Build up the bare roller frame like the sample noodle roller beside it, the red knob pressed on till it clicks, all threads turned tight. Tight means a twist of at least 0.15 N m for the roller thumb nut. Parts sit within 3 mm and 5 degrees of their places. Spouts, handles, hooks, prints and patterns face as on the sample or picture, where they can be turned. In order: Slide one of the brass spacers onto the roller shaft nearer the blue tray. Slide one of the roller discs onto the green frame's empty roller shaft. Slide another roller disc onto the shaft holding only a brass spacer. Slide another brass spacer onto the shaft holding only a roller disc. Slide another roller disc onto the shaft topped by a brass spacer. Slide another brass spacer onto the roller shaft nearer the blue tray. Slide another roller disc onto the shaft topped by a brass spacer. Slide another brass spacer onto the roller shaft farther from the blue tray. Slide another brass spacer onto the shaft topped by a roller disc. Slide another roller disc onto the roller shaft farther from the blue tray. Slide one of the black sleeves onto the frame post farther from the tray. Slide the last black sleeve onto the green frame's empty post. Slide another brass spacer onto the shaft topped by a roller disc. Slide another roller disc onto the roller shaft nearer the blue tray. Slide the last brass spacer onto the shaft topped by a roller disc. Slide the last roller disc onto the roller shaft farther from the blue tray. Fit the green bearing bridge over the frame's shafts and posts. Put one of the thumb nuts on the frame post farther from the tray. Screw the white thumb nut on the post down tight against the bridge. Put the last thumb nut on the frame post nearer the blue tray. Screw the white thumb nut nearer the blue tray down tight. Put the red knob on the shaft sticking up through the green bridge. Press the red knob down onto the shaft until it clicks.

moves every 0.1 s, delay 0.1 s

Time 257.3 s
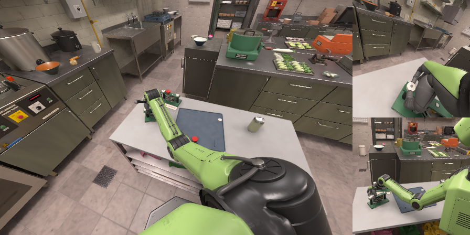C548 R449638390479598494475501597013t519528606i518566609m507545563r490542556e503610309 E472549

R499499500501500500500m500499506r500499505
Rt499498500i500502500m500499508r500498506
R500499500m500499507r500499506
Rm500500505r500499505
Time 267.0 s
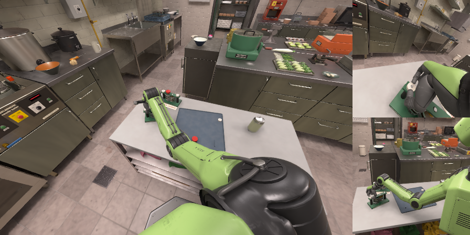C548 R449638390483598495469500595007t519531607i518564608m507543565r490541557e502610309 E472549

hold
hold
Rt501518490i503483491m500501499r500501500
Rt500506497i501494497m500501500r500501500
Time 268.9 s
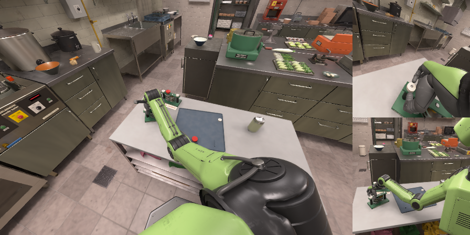C548 R449638390479598494474500597017t517524606i517570608m506543574r490540566e503611309 E472549

R499499500503487491500
R499499500504484489500
R499500500505482488500
R498500500506481489500
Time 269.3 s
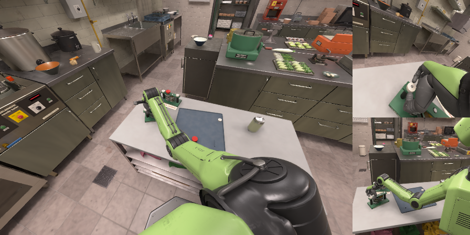C548 R449638390493600497456500590017t517524606i517570608m506543574r490540566e501608310 E472549

R498499499507481489500
R499500499508482490500
R499500499509482490500
R499500499509482490500
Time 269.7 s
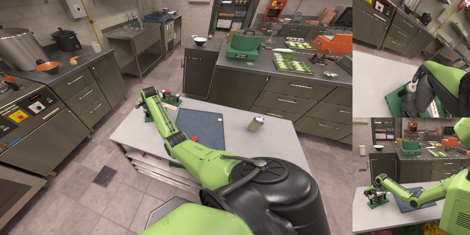C548 R449638391509599508433500574017t517524606i517570608m506543574r490540566e499608310 E472549

R499500499510482491500
R499500499512482492500
R499500499512483492500t500504500i500496500
R500500498512485493500t500505500i500495500
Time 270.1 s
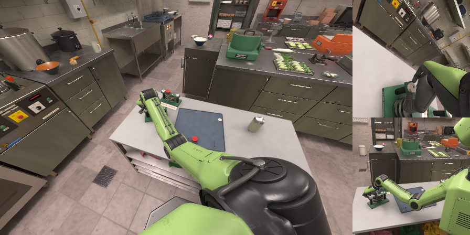C548 R449638391517594528415500553017t517524606i517570608m506543574r490540566e499610307 E472549

R500500499511488494500
R500501499507493497500i501495500
Rt500502500i500499500
Rt500502500i500501500
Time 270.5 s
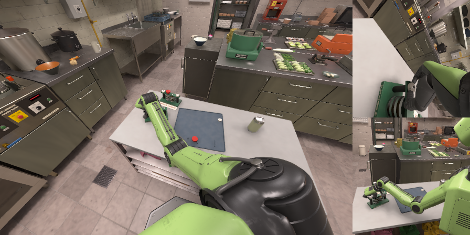C548 R449637391518589543408499540010t517529607i518565608m506543574r490540566e500613304 E472549

R500500500499501500500t500501498i500496498
R501500501494505502500t501510495i502487494m500500498r500500498
R500500501490511505500t502518491i504480489m500500497r500500497
R501500501488515507500t503520490i505478487m500500497
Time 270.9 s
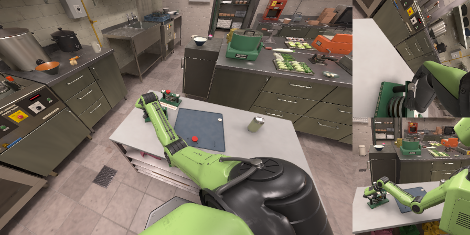C548 R449638391518592534412500547008t517530606i518564607m506543572r490541564e499611306 E472549

R501500501488516508500t503522489i505478487m500500497r500500497
R501500501488517508500i505477486m500500497r500500497
R501501501489518509500m500500497
R502501501490518509500i505477485m500500497r500501497
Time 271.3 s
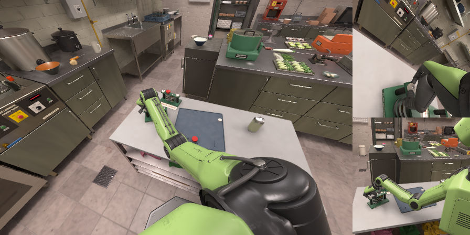C548 R449637391513598516424500565008t518530606i518564608m506543569r490541561e499608310 E472549

R502501501491519510500
R502502501492519510500m500500497r500501497
R502502500493519511500
R502502500493519511500
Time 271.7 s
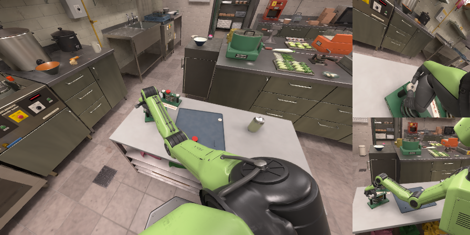C548 R449637391500600501445500584008t518530606i518564608m506543565r490542558e500608311 E472549

R502502500494518512500m500501498r500501498
R501502500495517511500
R501503500496514510500
R501503500498509507500
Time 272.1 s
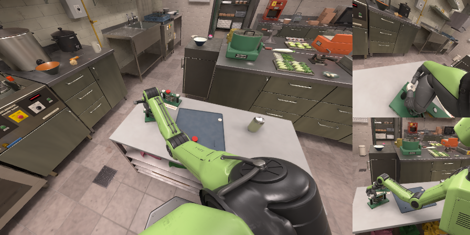C548 R449637390483598494469500595008t518530607i518563608m506544563r490543556e502610310 E472549

hold
hold
R500501501500500500500
hold
hold
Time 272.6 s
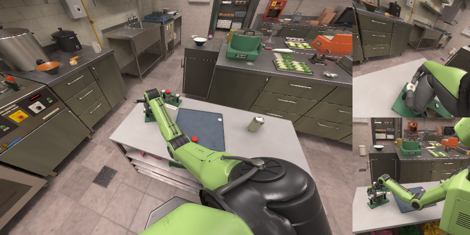C548 R449637391479598494475500597008t519530607i518563608m506544563r490543556e503610309 E472549

hold
Rt501520490i504480487m500501500
R500501500t500509496i501491495
R500502499t500499500i500501500m500499500
R500503499t500498500i500502500m500499500
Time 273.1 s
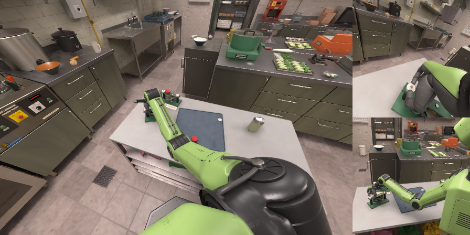C548 R449637390479598494475500597009t519530607i518563608m506545563r490543556e503610309 E472549

Rt500496501i500503500
Rt500495502i500504500
Rt499496500i500506500m500500504r500499504
Rt498498499i499504500m500500506r500498506
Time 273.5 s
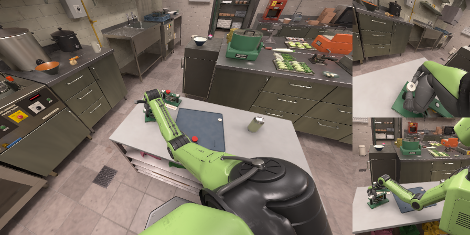C548 R449638390479598494475500597016t519525608i518568608m506544564r490542556e503611309 E472549

Ri499502499m500500506r500498508
Rm500500506
Rm500500505r500500504
hold
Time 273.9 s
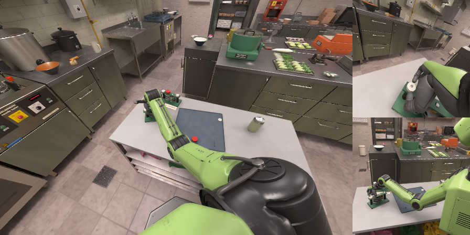C548 R449638390479598494475500597018t517524607i517570607m506544572r490540564e503611309 E472549

Rm500500502
Ri500499500
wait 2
R499499500502493495500
R499499500503487491500
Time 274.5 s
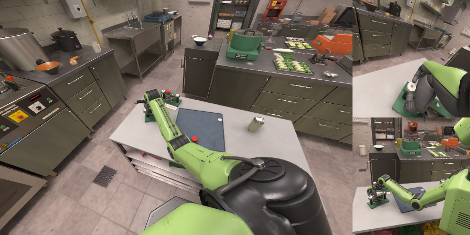C548 R449638390482598495471500596017t517524607i517570607m506544574r490541565e502610309 E472549

R499499500504484489500
R499499500505482488500
R498499500507481488500
R498499500507481489500
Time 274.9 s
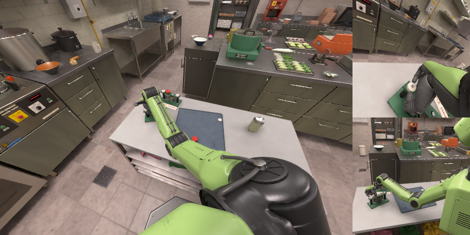C548 R449638390500600500447500585017t517524607i517570607m506544574r490541565e500608310 E472549

R499500499508482490500
R499500499509482490500
R499501499509482491500
R499500499510482491500
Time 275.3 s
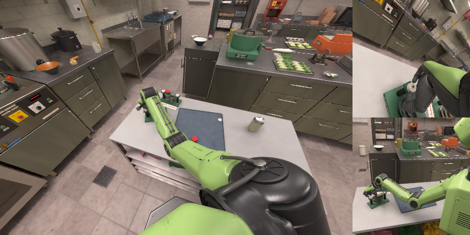C548 R449638391514598517423500564017t517524607i517570607m506544574r490541565e499608309 E472549

R499500499511482491500
R499499499512483492500t500504500i500496500
R500500498512485493500t500505500
R500500499511488494500i501495500
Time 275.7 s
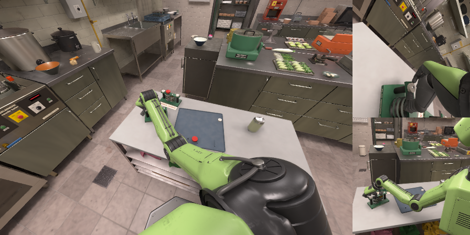C548 R449637391518592536411500546013t517527607i517567608m506544574r490541565e499611306 E472549

R500501499507493497500i501495500
Rt500502500i500498500
Rt500501500i499501500
R500500500499501500500t501506497i501492496m500500499r500500499
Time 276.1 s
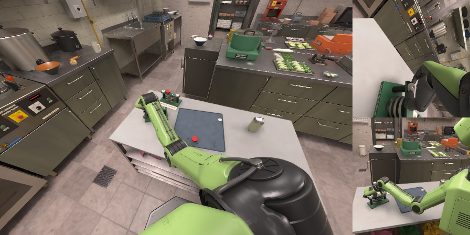C548 R449637391518589542408500540010t517529607i517565608m506544574r490541565e500613304 E472549

R500500501495505502500t502514492i503483491m500500497r500500497
R500500501490511505500t503520489i505478487
R501500501488515507500m500500497r500500497
R501500501488516508500t502518491i504481489m500500497r500500497
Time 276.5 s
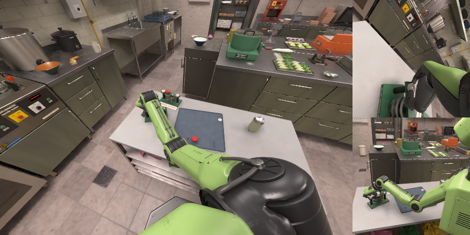C548 R449638391517594529415499552008t518530606i518564608m506544571r490541562e499610307 E472549

R501500501488517508500t501514493i503484492m500500497
R501500501489518509500t500512494i503485493m500500497r500501497
R501500501490518509500t500510495i503487494m500500497r500501497
R501501500491518510500m500500497
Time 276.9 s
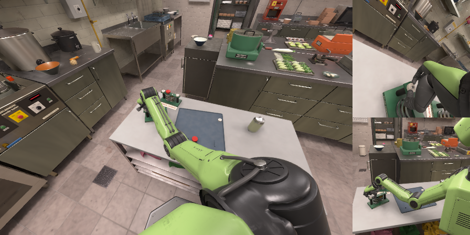C548 R449638391509599509432500573009t518530607i518563608m506544567r490542559e499607310 E472549

R502501500492519510500t500510495i502489494m500500497r500501497
R502501500493519511500t501511495i501487494m500500497
R502501500493518511500t501514493i501485492m500501498
R502501500494518511500t501516492i502483491r500501500
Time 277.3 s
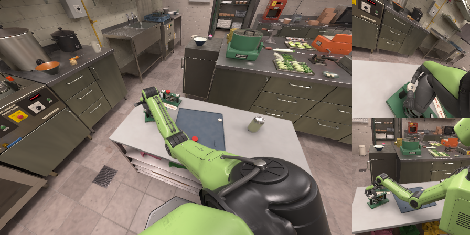C548 R449638390494600497455500589009t518530607i518563608m506544563r490543556e501608310 E472549

R502501499495517511500t501518490i504481489
R502501499496514510500t502520489i505480488
R501501499498509506500t502522487i505478486
hold
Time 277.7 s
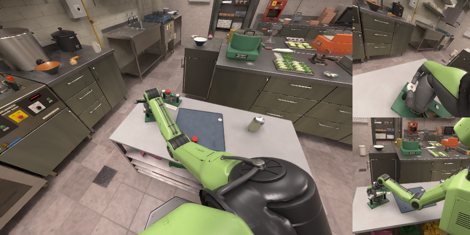C548 R449638390479598494474500597009t518530607i518563608m506545563r490543556e503610309 E472549

hold
R500500500500500500500
hold
hold
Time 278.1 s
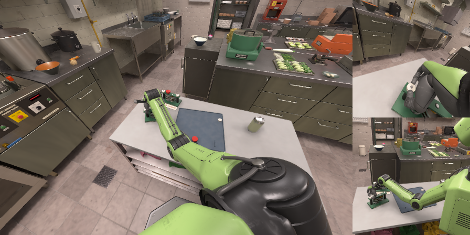C548 R449638390479598494475500597009t518530607i518563608m506545563r490543556e503610309 E472549

hold
Rt501520490i504481488
Rt500509496i502491496
R500501499t500499500i500501500
Rt499498500i499502500
Rt499496501i499503500
Rt499495501i499504500
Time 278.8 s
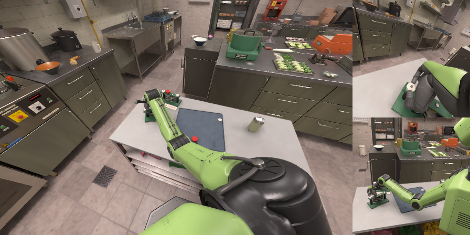C548 R449638390479598494475500597012t518528607i517565608m506545563r490543556e503611309 E472549

Rt499496500i499505500m500499504r500498504
Rt499498499m500498507r500499505
Rm500498507r500499505
Rm500500506r500499505
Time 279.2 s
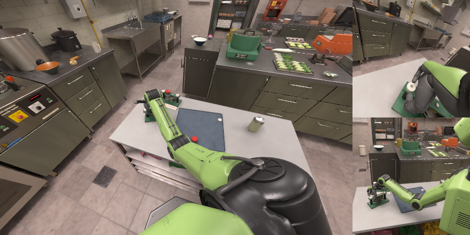C548 R449638390479598494475500597017t517524607i517570608m506543570r490542561e503611309 E472549

Rm500501504r500499504
Rm500501503r500499504
hold
Rm500500501
hold
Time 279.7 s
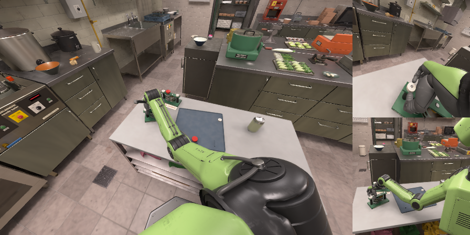C548 R449638390479598494475500597018t517524607i517570608m506544574r490541566e503611309 E472549

hold
R500499500502493495500
R499499500503487491500
R499500500504484489500
R499500500505482488500
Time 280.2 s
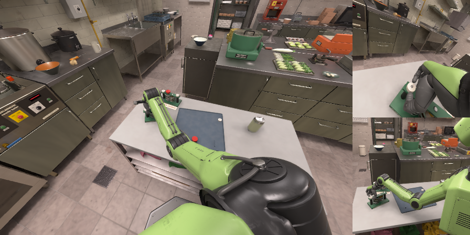C548 R449638390490599496459500591018t517524607i517570608m506544574r490541566e501609310 E472549

R499500500506481489500
R499499500507482489500
R499500499508482490500
R499500499509481490500
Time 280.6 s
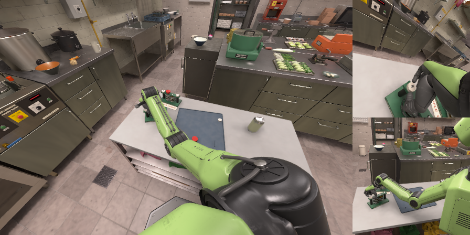C548 R449638391507600506436500576018t517524607i517570608m506544574r490541566e500607310 E472549

R499500499510482490500
R499500499510482491500
R499500499511483491500
R499500499512483492500t501504500i501495500
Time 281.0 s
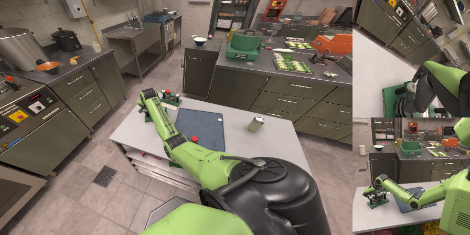C548 R449638391517595525417500556018t517524607i517570608m506544574r490541566e499609308 E472549

R499500498512485493500t501505500
R500500499511488494500i501495500
R500501499507493497500t500502500i501495500
Rt500501500i500499500
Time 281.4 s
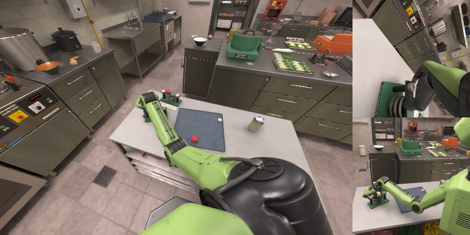C548 R449637391518589542408500540010t518529607i518565608m506544574r490541566e500613304 E472549

Rt500502500
R501501500499501500500t500503499
R501500501495505502500t500500499i500499499
R500500501490511505500t500507497i501490496m500500499r500500499
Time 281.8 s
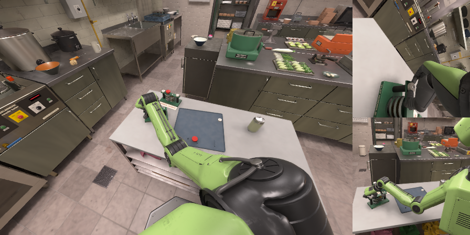C548 R449637391518590539410500543009t518530606i518566608m506544574r490541566e500612305 E472549

R500500502488515507500t501515493i503482491m500500497r500500497
R501499502488516508500t501513494i503485493
R502499502488517508500t501510496i502489495m500500497r500500497
R502500501489518509500t502513494i503486493m500500497r500500497
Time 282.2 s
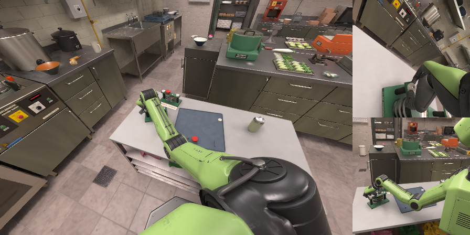C548 R449638391515597518422500563008t517531606i518564608m506544571r490541563e499608309 E472549

R502500501490519510500t502515492i503484491m500500497
R502500501491519510500t502517491i503482490m500500497r500500497
R501500501492519510500t503519489i503480488m500500497r500501497
R501500500493519511500t503521488i503478486m500500497
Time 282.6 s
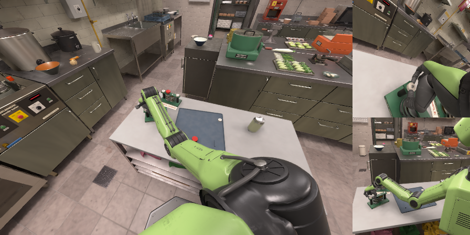C548 R449638391503600502443500582008t517531606i521564608m506544567r490541559e500607311 E472549

R501500500494519511500m500500497r500501497
R502500500494518512500r500501498
R502500501496517511500m500501498
R502500501497515510500
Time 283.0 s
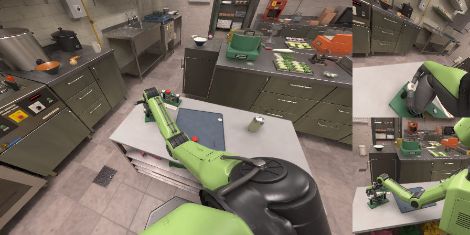C548 R449638390485599495467500594008t518531606i518564608m506544564r490542556e502609310 E472549

R501500500498509507500
hold
hold
R500500500500500500500
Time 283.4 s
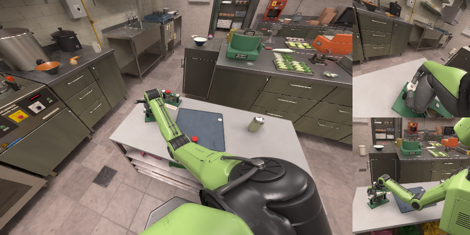C548 R449638390479598494475500597008t518531606i518564608m506545563r490543556e503611309 E472549

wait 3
Rt502519491i504482489r500501499
Rt501508496i502492496
Rt500499500i500501500r500499500
Rt500498500i500502500r500499501
Rt499496501i499503500
R500501500t499495502i499504500
Rt499495500i499505500m500499504r500499503
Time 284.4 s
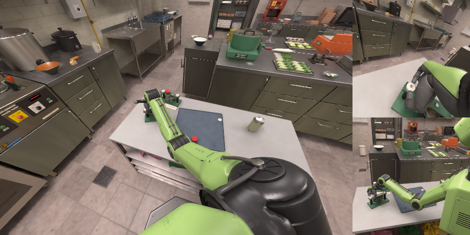C548 R449638390479598494475500597014t517526607i517567608m506545563r490542557e503611309 E472549

Rt500498499i500503500m500499507r500499505
Rm500498507r500498506
Rm500500506r500499506
Rm500500504
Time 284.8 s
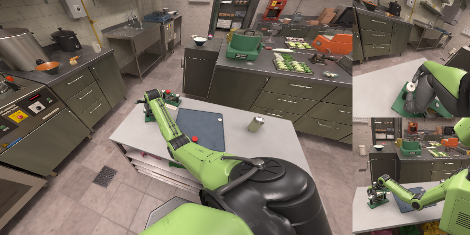C548 R449638390479598494475500597017t517524606i517570608m506543571r490540563e503611309 E472549

Rm500501503r500500503
R500499500
hold
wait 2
R499500500502494496500
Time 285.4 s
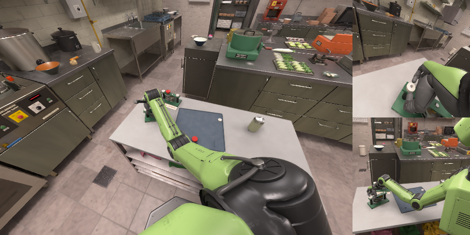C548 R449638390479598494475500597017t517524606i517570608m506544574r490540566e503611309 E472549

R499500500503487491500
R498499500504483489500
R498499500505482488500
R499500500506481489500
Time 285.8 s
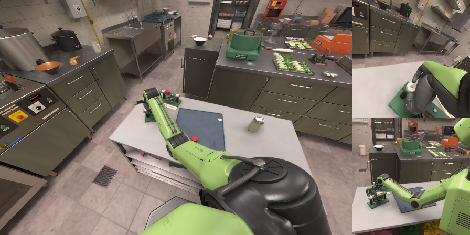C548 R449638390493600496456500590017t517524606i517570608m506544574r490540566e501608310 E472549

R499499499507481489500
R499500499508482490500
R499500499509482491500
R499500499510482491500
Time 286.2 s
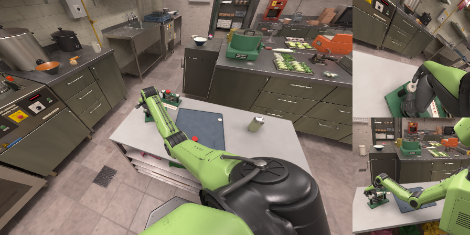C548 R449638391509599508433500574017t517524606i517570608m506544574r490540566e499608310 E472549

R499500499510482491500
R499500499511482491500
R499500499512483492500t500504500i500495499
R499501498512485493500t500505500
